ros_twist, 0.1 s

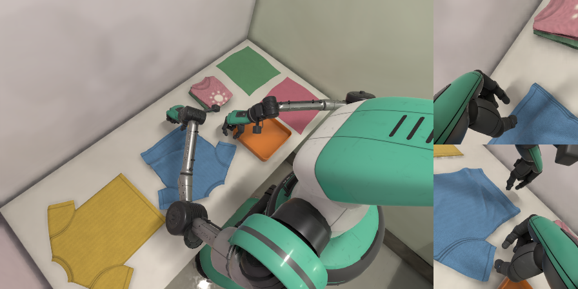R 397 -131 91, -8 16 -98, 92 40 0, 11, tips 15 28 125, 15 65 125, 7 44 74, -10 40 66, -22 39 59. L 574 -13 88, 2 13 -99, -96 29 2, 11, tips 15 -28 125, 16 -65 126, 6 -44 74, -10 -40 66, -21 -39 59. Base. Camera 140 344 992, 26 -39 -88, -71 -69 10

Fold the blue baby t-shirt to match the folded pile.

right_twist: {linear: {x: -0.039, y: -0.017, z: -0.029}, angular: {x: 0.00, y: -0.01, z: 0.21}}
right_gripper: {position: 0.011}
right_thumb: {thumb_x: 0.000, thumb_y: 0.000, thumb_z: 0.000}
right_index: {index_x: 0.000, index_y: 0.000, index_z: 0.000}
right_middle: {middle_x: 0.000, middle_y: 0.000, middle_z: 0.000}
right_ring: {ring_x: 0.000, ring_y: 0.000, ring_z: 0.000}
right_little: {little_x: 0.000, little_y: 0.000, little_z: 0.000}
left_twist: {linear: {x: 0.016, y: -0.095, z: -0.034}, angular: {x: 0.18, y: -0.05, z: 0.01}}
left_gripper: {position: 0.011}
left_thumb: {thumb_x: 0.000, thumb_y: 0.000, thumb_z: 0.000}
left_index: {index_x: 0.000, index_y: 0.000, index_z: 0.000}
left_middle: {middle_x: 0.000, middle_y: 0.000, middle_z: 0.000}
left_ring: {ring_x: 0.000, ring_y: 0.000, ring_z: 0.000}
left_little: {little_x: 0.000, little_y: 0.000, little_z: 0.000}
cmd_vel: {linear: {x: 0.000, y: 0.000}, angular: {z: 0.00}}
